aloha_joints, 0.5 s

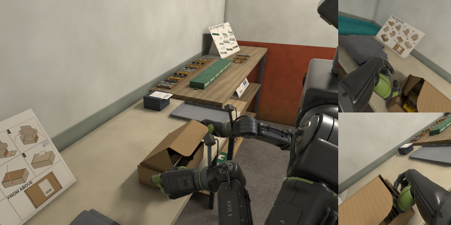R joints 0 20 -38 130 -33 -68 120, 450 -92 98, 70 54 -47, 61 -79 1, 0, tips 20 33 109, 20 50 105, 7 45 63, -10 43 56, -22 41 51. L joints 16 54 -54 141 -22 -79 148, 427 179 121, 72 -51 -48, -58 -82 0, 10, tips 18 -29 106, 18 -65 108, 7 -44 74, -10 -41 66, -21 -39 59. Torso joints 426. Base. Camera 113 716 638, 42 -79 -44, -88 -47 -2
[0.279, 0.937, -0.949, 2.454, -0.389, -1.385, 2.592, 0.10, 0.018, -0.029, 0.106, 0.018, -0.065, 0.108, 0.007, -0.044, 0.074, -0.010, -0.041, 0.066, -0.021, -0.039, 0.059, 0.003, 0.341, -0.657, 2.267, -0.571, -1.195, 2.086, 0.00, 0.020, 0.033, 0.109, 0.020, 0.050, 0.105, 0.007, 0.045, 0.063, -0.010, 0.043, 0.056, -0.022, 0.041, 0.051, 0.426, 0.000, 0.000, 0.000]

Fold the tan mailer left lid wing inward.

[0.449, 1.049, -0.867, 2.475, 0.067, -1.283, 2.421, 0.39, 0.015, -0.010, 0.118, 0.014, -0.091, 0.122, 0.006, -0.044, 0.074, -0.010, -0.041, 0.066, -0.021, -0.039, 0.059, 0.004, 0.346, -0.657, 2.266, -0.561, -1.192, 2.081, 0.00, 0.018, 0.052, 0.093, 0.020, 0.043, 0.105, 0.006, 0.044, 0.063, -0.010, 0.043, 0.055, -0.021, 0.041, 0.051, 0.426, 0.000, 0.000, 0.000]
